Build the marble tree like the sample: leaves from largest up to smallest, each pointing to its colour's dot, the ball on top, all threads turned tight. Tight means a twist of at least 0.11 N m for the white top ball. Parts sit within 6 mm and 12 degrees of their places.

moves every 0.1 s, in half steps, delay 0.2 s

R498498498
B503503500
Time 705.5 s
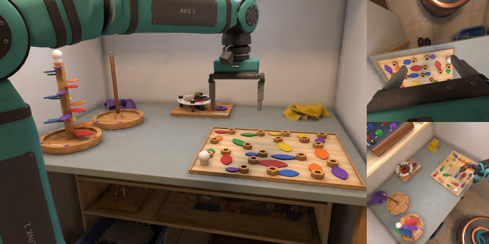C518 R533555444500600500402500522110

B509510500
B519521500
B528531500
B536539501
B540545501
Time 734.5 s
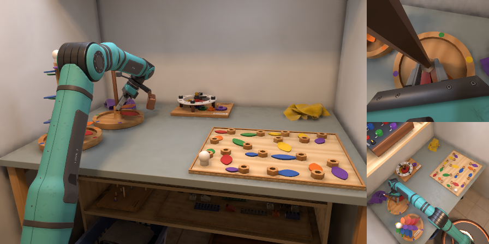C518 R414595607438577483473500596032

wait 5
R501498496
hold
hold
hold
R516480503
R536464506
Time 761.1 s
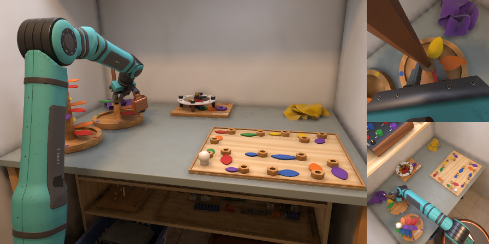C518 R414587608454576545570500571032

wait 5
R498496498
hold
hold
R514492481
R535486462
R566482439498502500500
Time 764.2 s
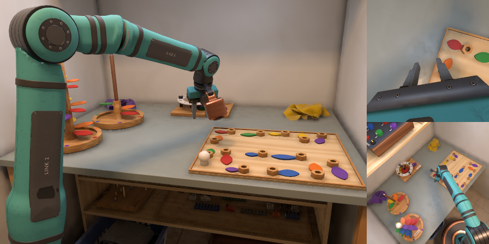C518 R516589535493595529598500520042

R640510399478530497500
R640510399480528498500
R640512399482528498500
R639512397482526500500
R638514399484524501500
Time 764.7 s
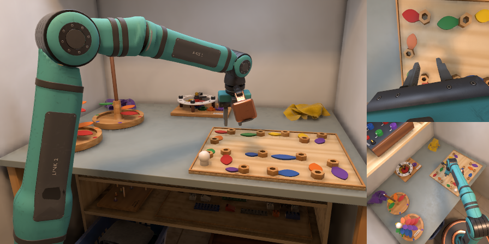C518 R546591514499599516600501499042

R638516399484522501500
R636518400485520501500
R629522407487518501500
R616524417490516500500
R594526434
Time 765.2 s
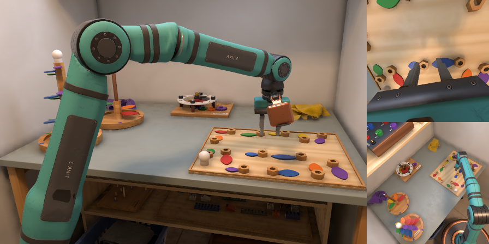C518 R574595494500600505598501482042

R570524450496508499500
R541520470
R520512484
hold
R500500498
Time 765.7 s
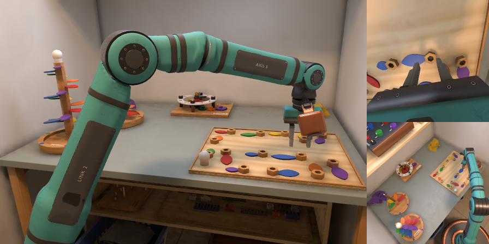C518 R593600480499600500597501474042

R498498498
hold
hold
hold
hold
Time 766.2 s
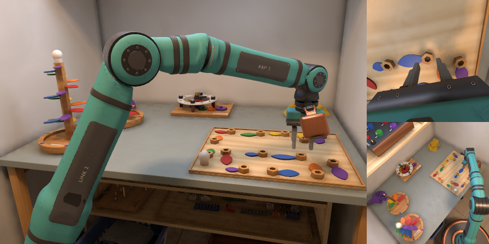C518 R594601480500600500597500474042

hold
hold
R496496501
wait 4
R500518498500500498500
R500538498
R500546498
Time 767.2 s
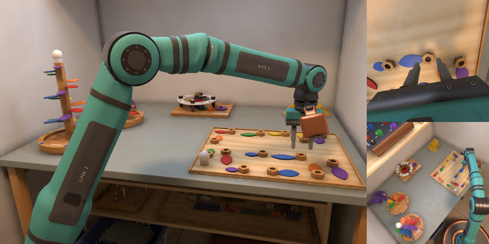C518 R594601480500600500597500474042

R498536500
R498520500
R498508500500500498488
R498500500
hold
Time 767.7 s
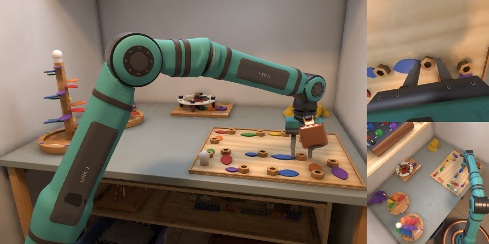C518 R594609480500600500597500474041

hold
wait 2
R496472499
R493444503502500502500
R484406509502498502500
R470380518500494502500
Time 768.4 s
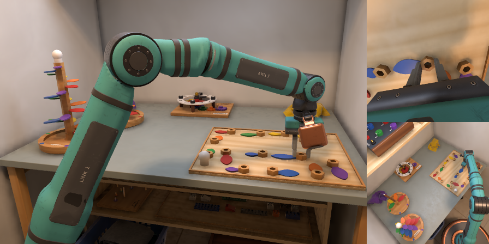C518 R594608480501600500597499474032

R451364530500490500500
R433358543500488500500
R419364554500486500500
R406372564500484500500
R397382572500482500500
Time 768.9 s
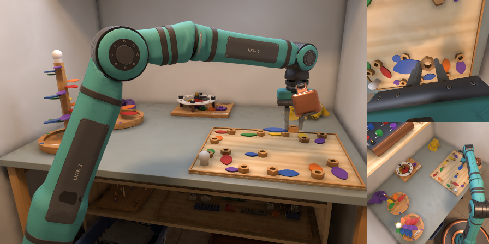C518 R586583486500600500598500479032

R389392576502480500500
R385402579502478500500
R380408581502478500500
R376414584500476500500
R373420587500476502500
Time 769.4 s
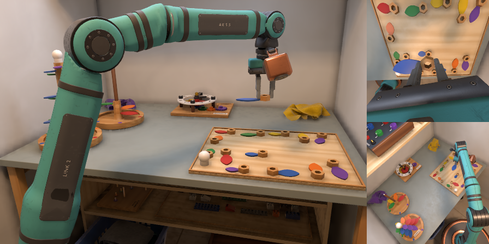C518 R564560501500600500600500493032

R370428589500474502500
R370434589502474502500
R368436590502474500500
R368438590502474500500
R366444592500474500500
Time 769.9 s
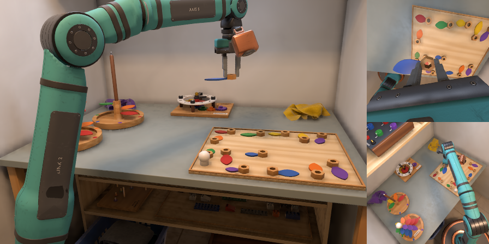C518 R538545519500600500599500511032

R365448594500474500500
R363452593502472502500
R363452595502472502500
R363456593502472502500
R363460595502474500500
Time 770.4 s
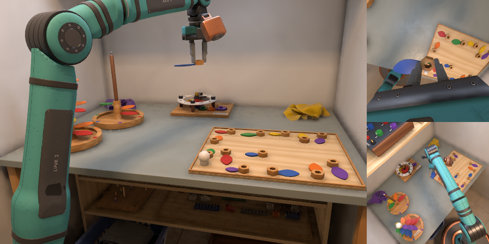C518 R511534539500600500595500530032

R363464595502474500500
R360466597502476500500
R360468597500476502500
R360470597500476502500
R360474599500476502500
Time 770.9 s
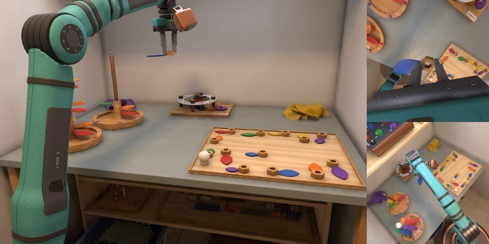C518 R482526559500600500588500547032

R360476599502478500500
R360478599502478500500
R360482597502480500500
R360486597502480502500
R360492597502482502500
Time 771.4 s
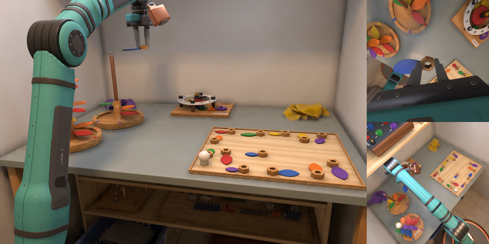C518 R454521579501600500579500561032

R368498592500486502500
R379502584500488502500
R404506567500492502500
R428506550502494500500
R455504529
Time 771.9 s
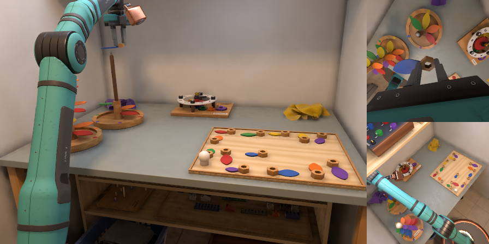C518 R426520598500600500572500569032

R474502515
hold
R498500500500500502500
R500498498
hold
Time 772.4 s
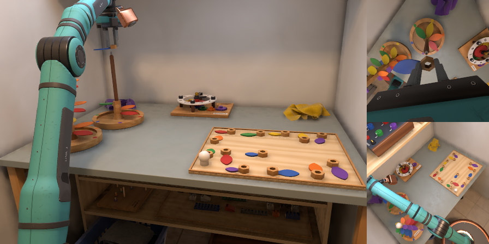C518 R418521604500600500571500571032

hold
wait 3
R503498495
hold
hold
R503496497
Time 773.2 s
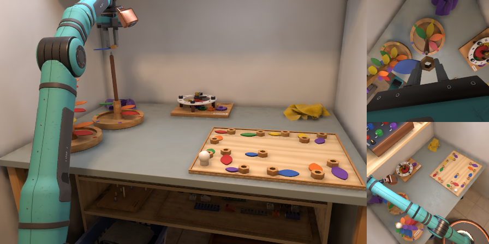C518 R418522604500600500571500571032

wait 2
R488506510
R477516522500498498500
R475530523
R485538513
R496538501
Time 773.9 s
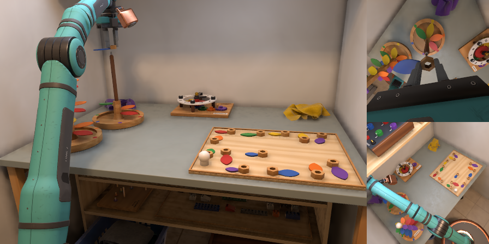C518 R417522605500600500570500571032

R501538496502500500500
R500540498
R500544498503500503500
R500546498514500513500
R500548498527500526500
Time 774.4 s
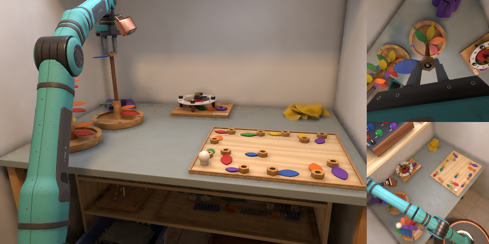C518 R415531607500600500570500571032

R500546498537500537500
R500544498542500542500
R500548500544500544500
R500556500544502544500
R498572500544502544500
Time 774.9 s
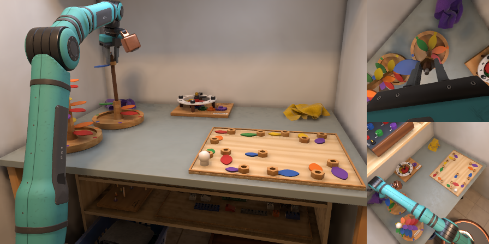C518 R415541607483597517570500572032

R498590498540502541500
R500608498531500529500
R500616498
R500620498
R500618498
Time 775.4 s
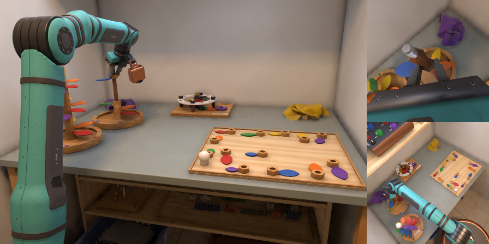C518 R414557608456579543570500571032

R501598496
R501572496
R501540496
R500520498500500500510
hold
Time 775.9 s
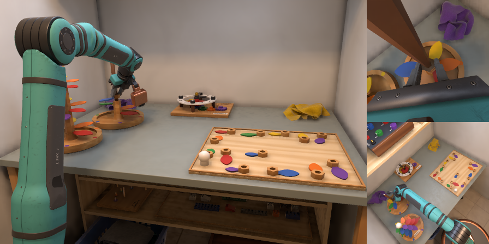C518 R415580608454576545570500571032

hold
hold
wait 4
R498498500
R496498499
hold
